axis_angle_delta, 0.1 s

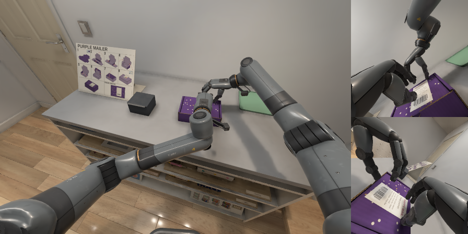R 723 -140 946, 10 32 -94, 23 91 33, 41, tips 12 9 125, 25 66 124, 6 66 125, -14 66 121. L 629 -113 971, 62 -11 -78, -77 10 -63, 26, tips 17 -26 123, 25 -68 125, 6 -68 125, -14 -68 121. Base. Camera 132 4 1388, 70 4 -71, 5 -100 0

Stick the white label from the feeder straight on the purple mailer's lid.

right position: -2.1 -2.9 0.6; rotation: 0.61 0.79 0.01 0.7; gripper: 3.4; thumb: 0.3 1.0 -0.1; index: 0.0 -0.1 0.0; middle: 0.0 0.0 0.0; ring: 0.0 0.0 0.0
left position: 0.6 -0.1 -0.2; rotation: 0.13 0.99 -0.05 9.7; gripper: 2.6; thumb: 0.0 0.0 0.0; index: 0.0 0.0 0.0; ring: 0.0 0.0 0.0
base: 0.0 0.0 -0.1
